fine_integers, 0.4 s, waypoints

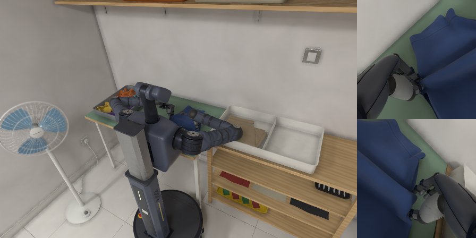R 509 -12 792, 2 1 -100, 99 12 2, 39, tips 14 23 125, 23 72 128, 4 80 125, -13 77 123, -29 78 111. L 506 232 821, 2 0 -100, -100 1 -2, 0, tips 16 -36 124, 20 -52 126, 4 -51 126, -13 -47 122, -27 -49 109. Base. Camera -640 -687 1880, 64 48 -60, 54 -84 -9
50880,-1155,79219,20824,23429,255,3870,1409,2253,12511,2270,7221,12777,366,8024,12519,-1290,7684,12302,-2943,7847,11137,50624,23194,82097,-21972,22269,-232,0,1582,-3645,12379,1984,-5156,12592,362,-5110,12597,-1267,-4713,12185,-2713,-4900,10948,0,0,0

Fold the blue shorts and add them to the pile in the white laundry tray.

50872,-1136,79226,20790,23633,310,6304,1457,806,12417,2114,8531,12516,369,8511,12504,-1277,8597,12193,-2743,8847,10937,50679,23187,82084,-21971,22282,-194,0,1716,-5569,11672,1931,-3708,12035,480,-4325,12273,-1267,-4773,12186,-2702,-4898,10949,0,0,1
